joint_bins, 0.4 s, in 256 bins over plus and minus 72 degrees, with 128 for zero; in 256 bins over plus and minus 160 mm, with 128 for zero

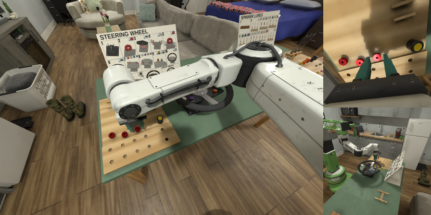R joints 30 85 -97 122 82 -87 -83, 755 178 37, 0 0 -100, -9 -100 0, 37. Torso joints 379. Base. Camera 512 166 438, 58 -24 -78, -39 -92 0

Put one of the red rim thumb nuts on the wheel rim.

128 126 125 127 125 129 128 100 128 128 128 128
